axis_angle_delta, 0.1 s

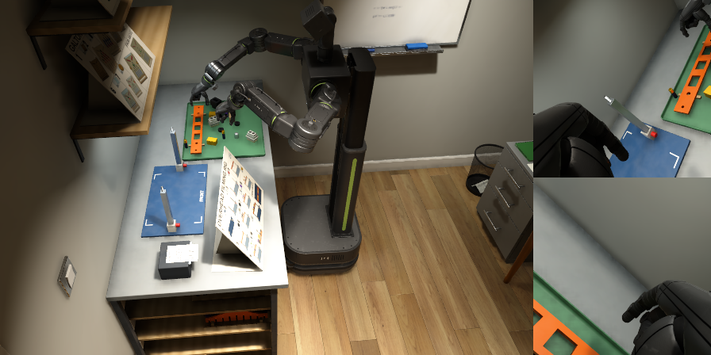R 625 -196 149, -1 0 -100, 100 2 -1, 45, tips 13 0 105, 13 79 105, 5 37 62, -8 34 55, -18 33 50. L 470 223 340, 0 0 -100, -90 45 0, 14, tips 13 -21 105, 12 -58 105, 6 -36 62, -9 -34 56, -18 -33 50. Base. Camera 367 1647 1386, -3 -72 -69, -100 5 -2

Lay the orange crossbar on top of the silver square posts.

right position: 2.3 1.9 -6.0; rotation: 0.22 -0.97 -0.06 0.6; gripper: 4.5; thumb: 0.0 0.0 0.0; index: 0.0 0.0 0.0; middle: 0.0 0.0 0.0; ring: 0.0 0.0 -0.1; little: 0.0 0.0 0.0
left position: 0.0 0.0 0.0; thumb: 0.0 0.0 0.0; index: 0.0 0.0 0.0; middle: 0.0 0.0 0.0; ring: 0.0 0.0 0.0; little: 0.0 0.0 0.0
base: 0.0 0.0 0.0
